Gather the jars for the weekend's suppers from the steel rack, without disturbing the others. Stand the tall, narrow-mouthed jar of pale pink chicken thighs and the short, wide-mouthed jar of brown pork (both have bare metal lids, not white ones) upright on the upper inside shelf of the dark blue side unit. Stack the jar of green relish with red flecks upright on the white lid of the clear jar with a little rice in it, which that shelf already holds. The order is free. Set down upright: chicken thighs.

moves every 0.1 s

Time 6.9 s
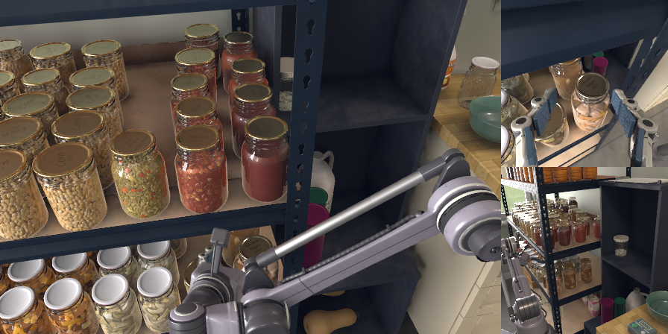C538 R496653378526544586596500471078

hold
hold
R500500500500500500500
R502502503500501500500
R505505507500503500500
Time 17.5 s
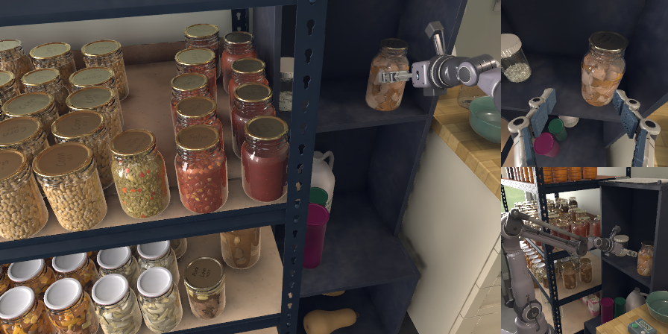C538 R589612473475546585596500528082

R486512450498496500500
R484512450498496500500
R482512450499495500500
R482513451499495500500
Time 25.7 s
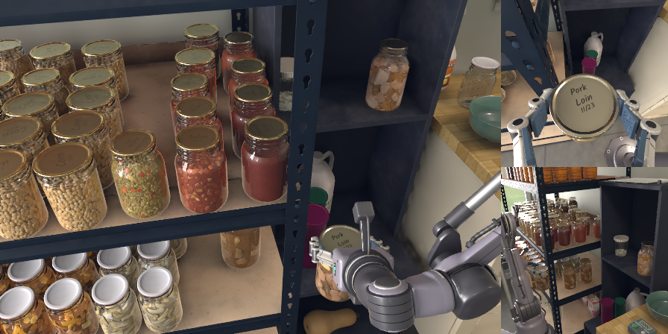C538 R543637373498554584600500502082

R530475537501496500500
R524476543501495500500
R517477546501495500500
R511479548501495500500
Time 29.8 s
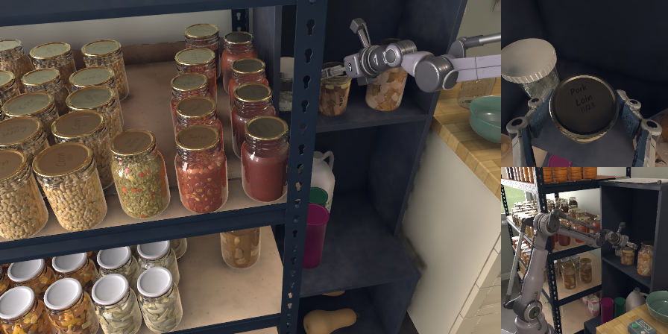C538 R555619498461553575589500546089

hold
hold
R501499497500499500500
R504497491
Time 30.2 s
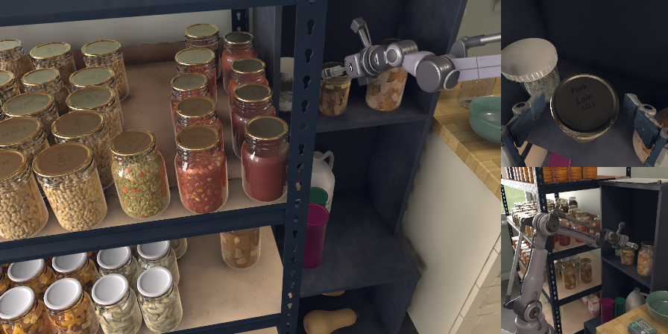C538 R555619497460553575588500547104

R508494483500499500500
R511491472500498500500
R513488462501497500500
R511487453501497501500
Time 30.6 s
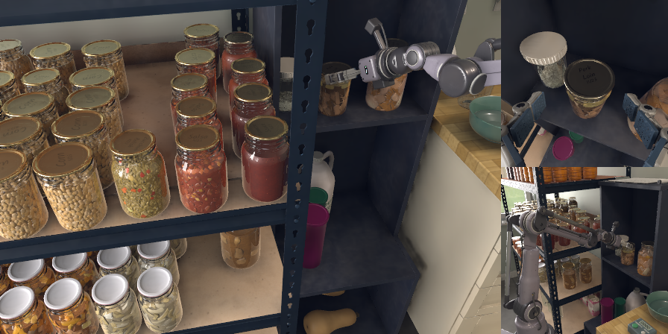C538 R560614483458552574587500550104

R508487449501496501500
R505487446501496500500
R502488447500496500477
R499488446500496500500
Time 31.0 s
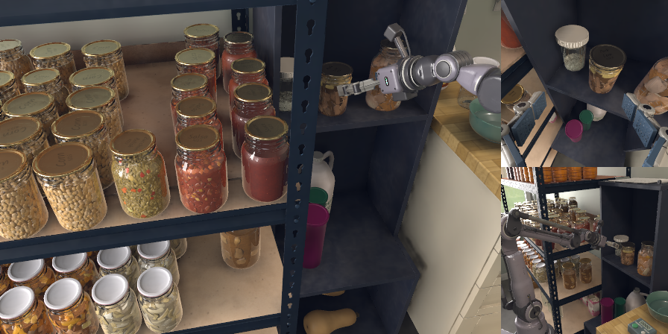C538 R562609459453551572584500555097

R496489446500496501500
R494490446500495501500
R493490445501495501500
R492490446501495501500
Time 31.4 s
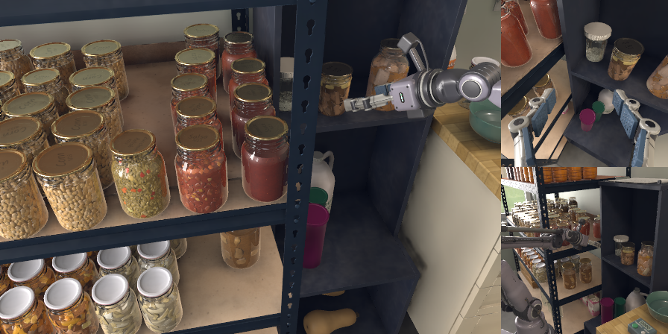C538 R559604435448550569580500560081

R491489446500495500500
R489489446500495500500
R487490446500495501500
R485490447500495501500
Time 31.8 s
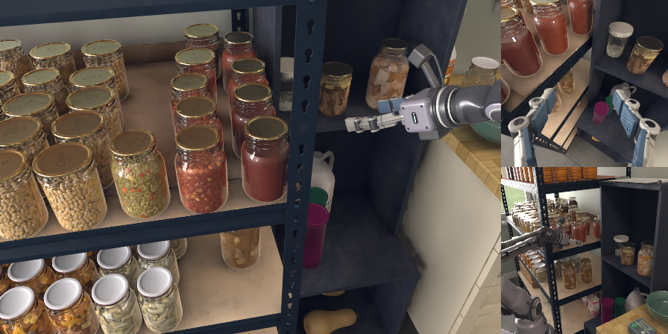C538 R554600411443550566576500565081

R483490447500496501500
R481490448500496501500
R477489449500496500500
R474489451500496500500
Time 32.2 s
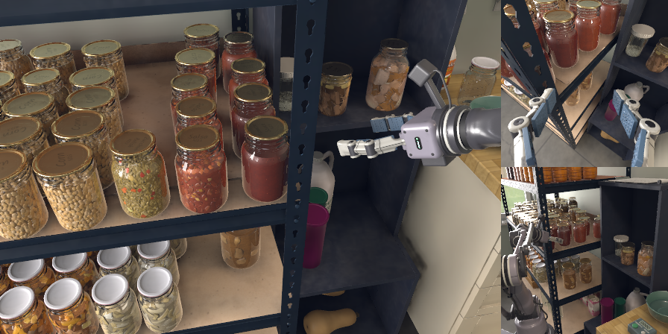C538 R545595389440549563572500569081

R471489453500496500500
R467490455500497500500
R463490458499497500500
R460490462499496500500
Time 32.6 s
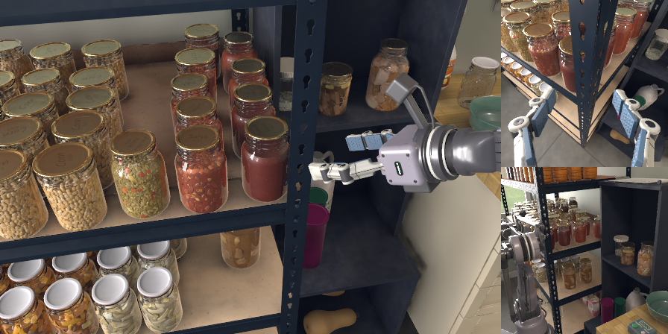C538 R531590370437549560569500573081

R456489467499495500500
R451489474499494500500
R448489483499493499500
R447489493500492499500
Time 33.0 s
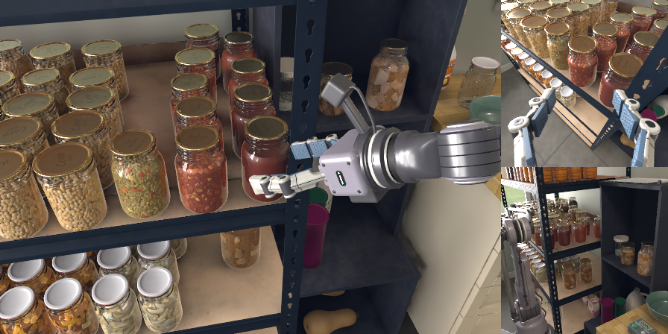C538 R509586360432550554562500578081

R447490502500491500500
R447491510499490500500
R448491516499490499500
R449492521500490499500
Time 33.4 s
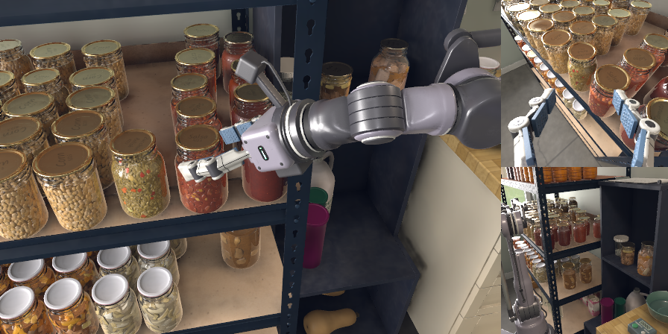C538 R485582365426552543550500586081

R452493524500491499500
R457494524500491500500
R465495520500493500500
R476497515500495500500
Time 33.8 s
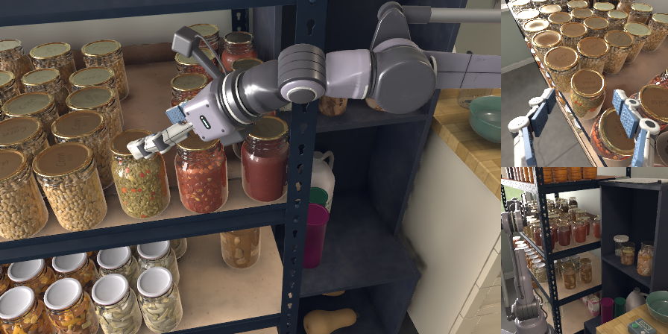C538 R468580374422553534540500592081

R485498510500497500500
R493499505
hold
hold
hold
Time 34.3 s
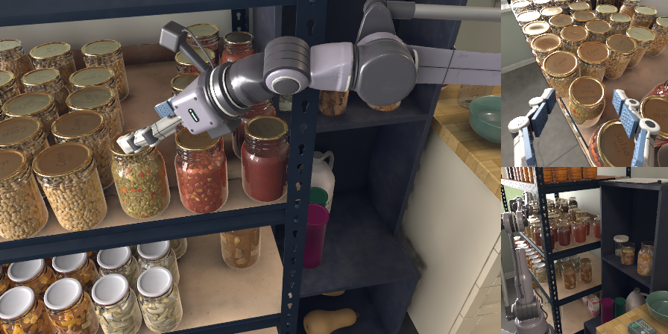C538 R465580376422553533538500592081

hold
R497503502
R493507504
R490512506
R488515507
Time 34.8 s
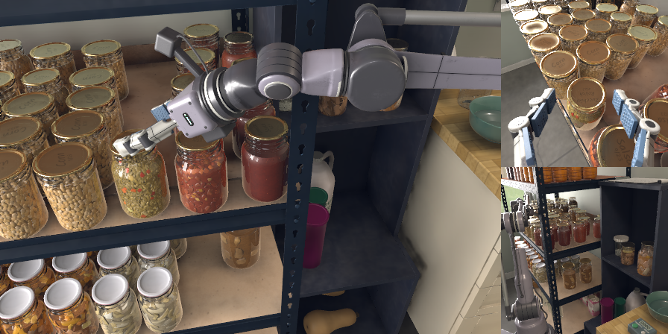C538 R462583378422553533538500592081

R488515506
R490514505
R493511504
R495509503
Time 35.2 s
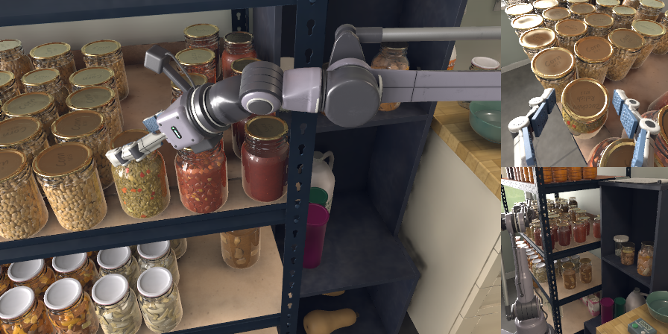C538 R458589380422553533538500592081

R496507502
R497506501
hold
hold
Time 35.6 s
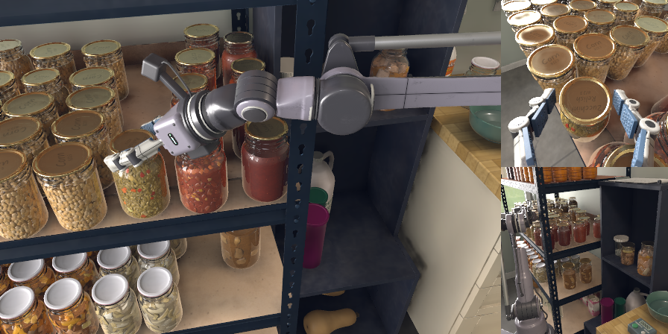C538 R457591381422553533538500592081

R500500500500500500460
R500500500500500500460
R500500500500500500460
R500500500500500500490
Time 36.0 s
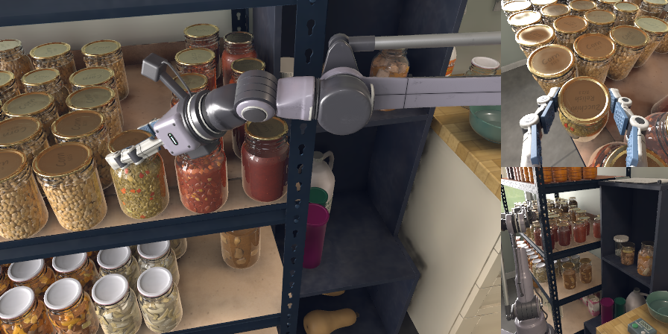C538 R457591381422553533538500592067

R500500500500500500490
R500498500500500500490
R500496500
R500494499
R501492498
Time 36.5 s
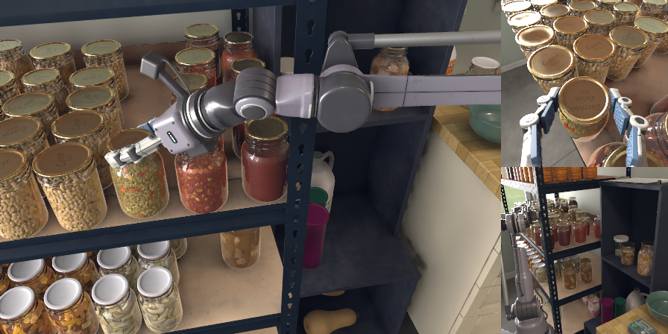C538 R457590381422553533539500592067

R501493497
R502493498
hold
hold
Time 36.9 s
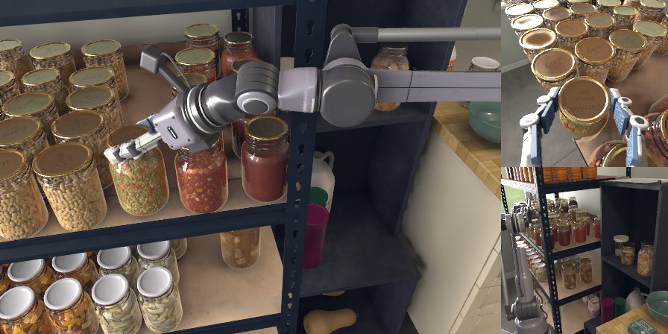C538 R457588380422553533538500592067

hold
R502497493
R506495484
R512492474
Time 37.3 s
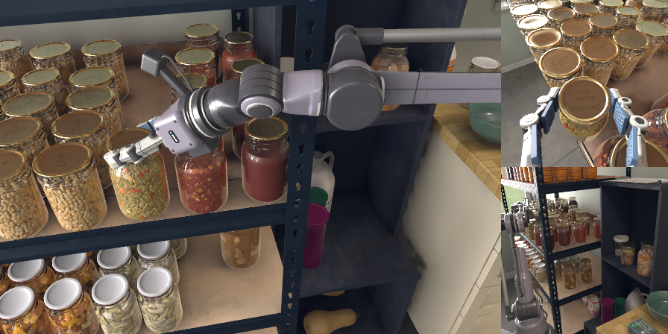C538 R459587375422553533538500592067

R519490469
R527490467
R536490469
R544491476
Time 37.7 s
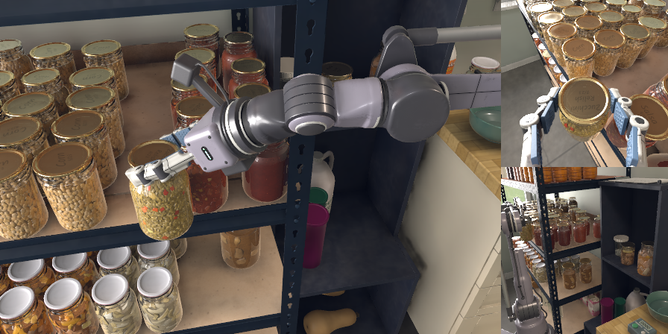C538 R472583361422553533539500592067

R549492483
R553493490500501500500
R554494495
R554494501
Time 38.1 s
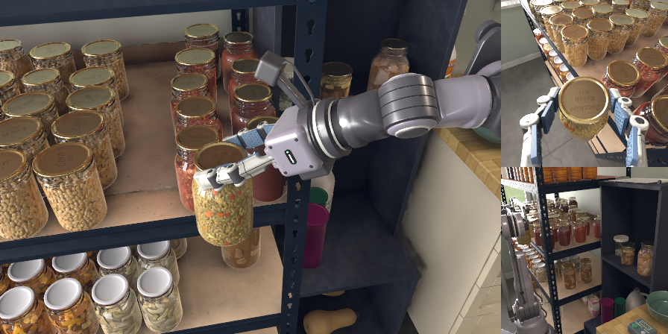C538 R495581357422553533539500592067

R554494504500501500500
R554495508
R553495511
R552495515500501500500
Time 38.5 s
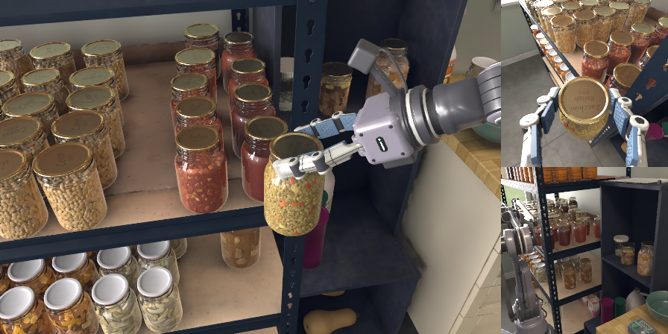C538 R519579361422553534540500592067

R550494518
R547494524
R542495529
R531496530501501500500
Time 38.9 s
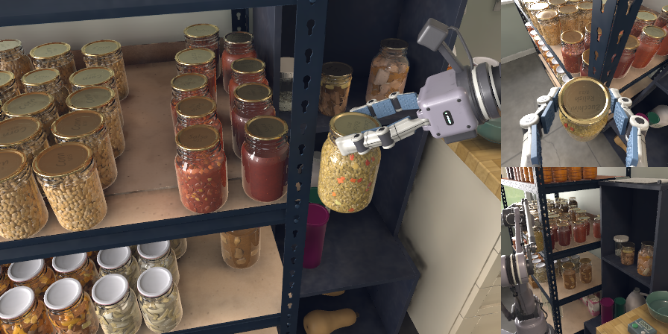C538 R539577371422553534540500592067

R523496531
R515495531
R512495532
R508496533500501500500
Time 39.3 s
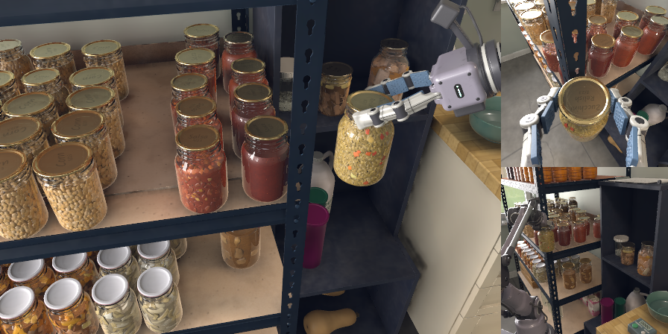C538 R545576385422553534541500591067

R506497535
R504497539501501500500
R502497544
R500497550
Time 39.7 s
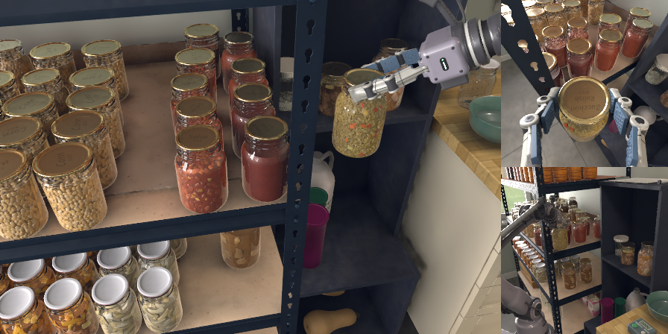C538 R546575403423553535541500591067

R499497553
R497497553
R495498553500500500500
R493498554500499500500
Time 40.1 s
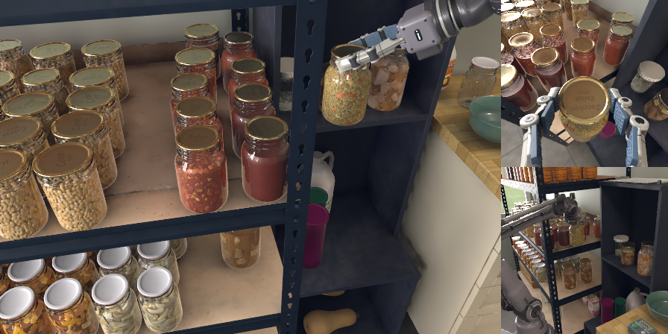C538 R545575427422553534540501591067

R492499554
R492500552501499500500
R491500552
R489501552500499500500
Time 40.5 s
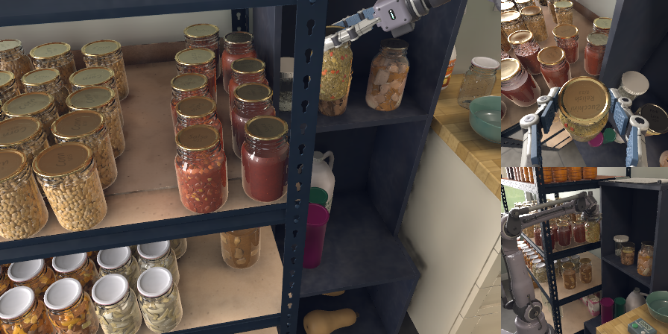C538 R541576451422553533539500592067

R489502552500498500500
R488503552500498500500
R487504551500497500500
R486505551500497500500
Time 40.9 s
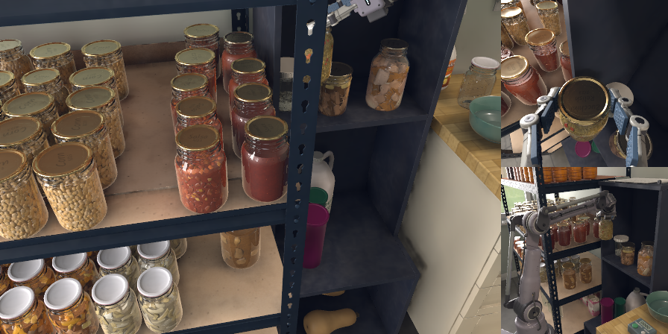C538 R536578474421554529534500594067

R486506550501497501500
R485506548501496501500
R486506546500496500500
R487505538500496500500
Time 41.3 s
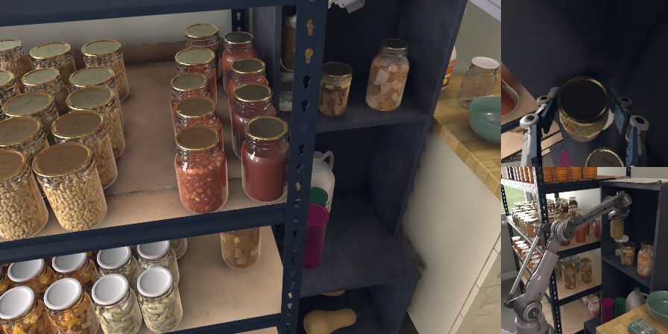C538 R529581495419554524528500596067

R490504530501497501500
R493502519
R497501511500499501500
hold
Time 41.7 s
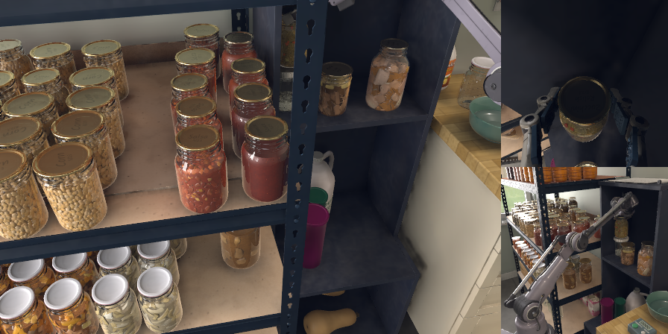C538 R527583503418553522525500597067

hold
hold
hold
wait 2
R499499500500501500500
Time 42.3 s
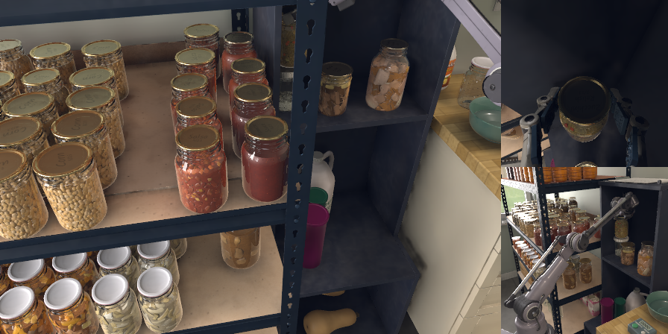C538 R527583503418553522525500597067

R497500500500503500500
R496501500500503500500
R497502501500503500500
R499502500
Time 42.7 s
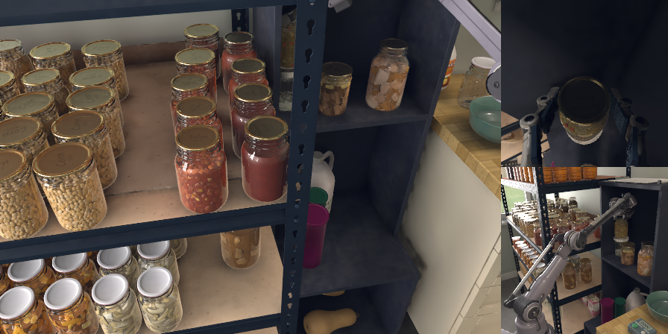C538 R525584503419553525529500596067

R499503499
R500503500
R501499500
R500498500
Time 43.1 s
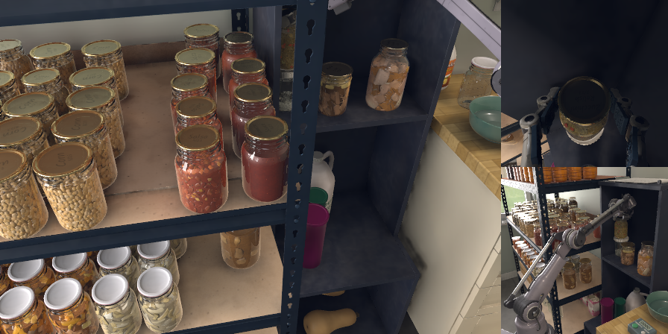C538 R525585503419553525530500595067

hold
hold
hold
hold
R501500500
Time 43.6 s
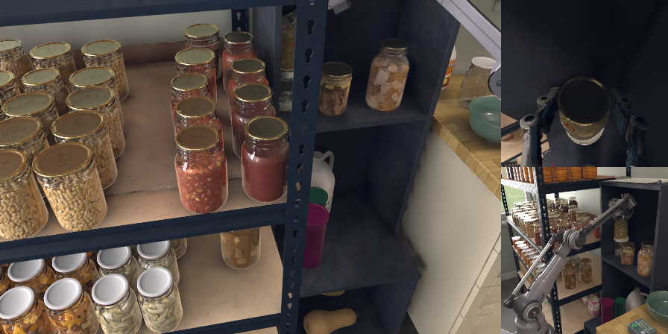C538 R525585503419553525530500595067

R500502500500500500515
hold
hold
hold
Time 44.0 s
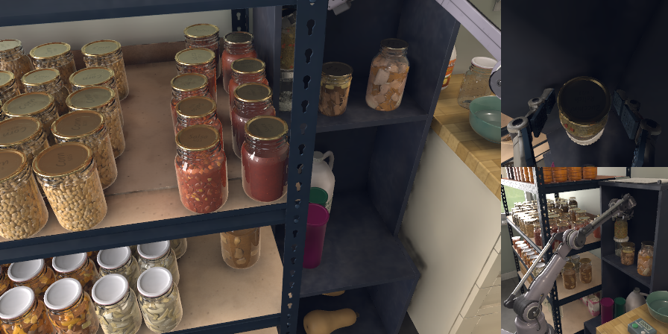C538 R525585503419553525530500595082

R501500500
R505500498
R511500496
R519500493500501500500
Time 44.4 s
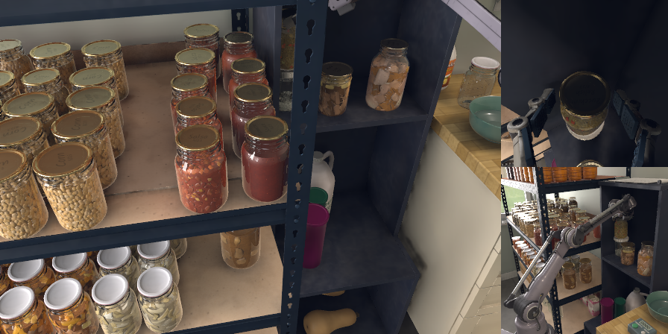C538 R528585502419553525530500595082

R527499490500502500500
R533499484500504500500
R535499477500507500500
R536499472500510500500
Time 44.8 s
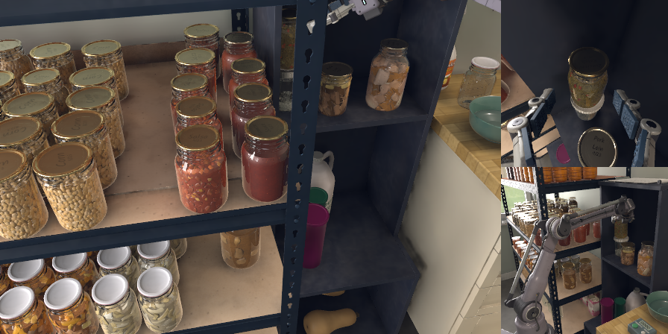C538 R543584493421552532538500592082

R533499470500511499500
R528499473500511499500
R522499477500509500500
R515499484500506500500
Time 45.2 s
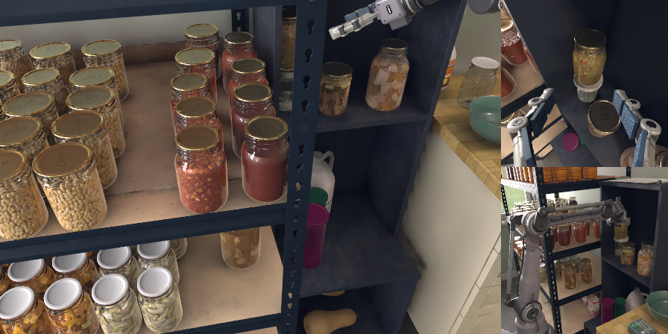C538 R554584482427552544552500586082

R510500489499504499500
R505500494499503499500
R501500499500501500500
hold
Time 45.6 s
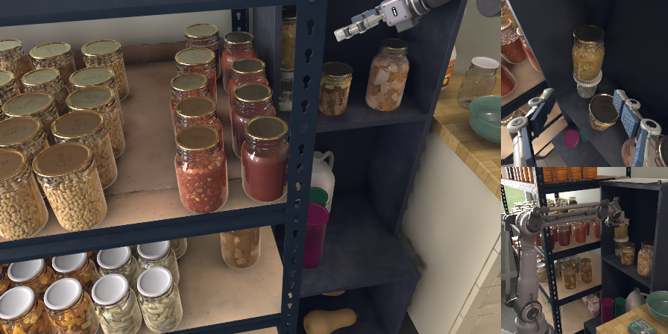C538 R556584480429553546554500584082

R500500500
hold
hold
hold
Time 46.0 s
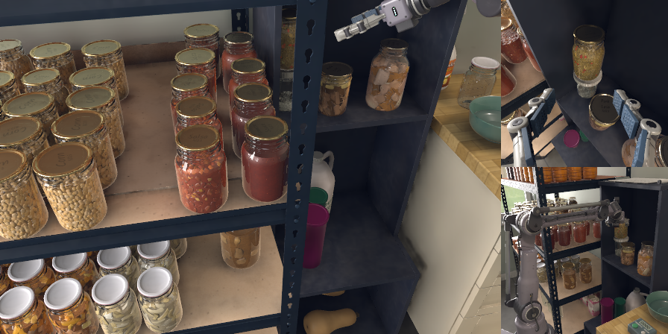C538 R556584480429553546554500584082

hold
hold
hold
hold
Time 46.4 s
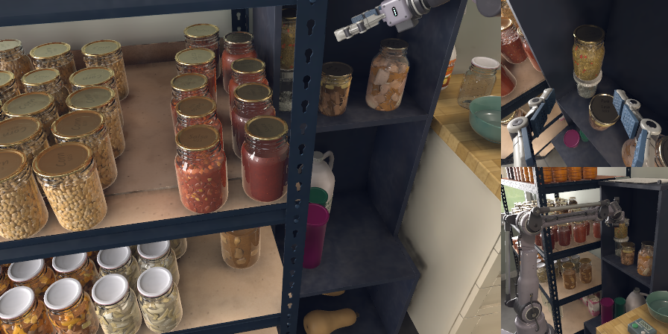C538 R556584480429553546554500584082

done
